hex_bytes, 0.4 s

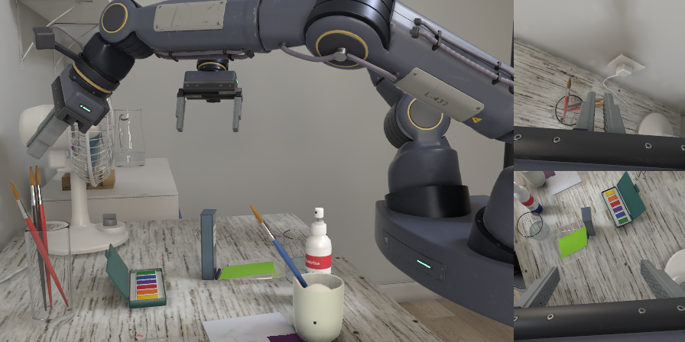R -104 82 1130, -4 87 -50, -100 0 9, 108. L -323 87 781, -67 74 6, -36 -39 85, 10. Camera 357, 0 16 99, 100 0 0

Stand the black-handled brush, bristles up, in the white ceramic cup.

801800800800800800042811835955818807811E84
